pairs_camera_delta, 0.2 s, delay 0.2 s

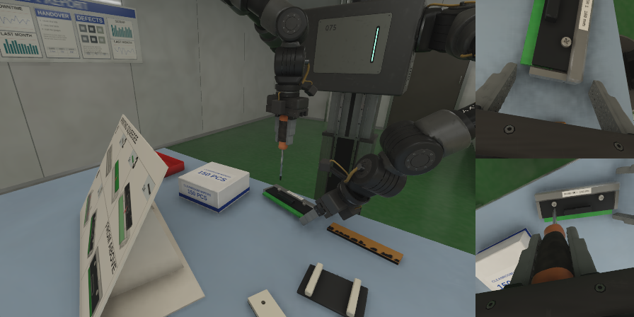R 134 -56 699, 0 93 36, 64 28 -71, 29. L 212 150 650, -35 55 76, 82 -20 53, 86. Base. Camera 392, 0 -93 -36

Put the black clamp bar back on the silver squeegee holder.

R: position x=+0 y=+0 z=+0 grip=-29 | L: position x=+0 y=+0 z=+0 grip=-40 | base forward=+0 left=+0 turn_left=+0.0
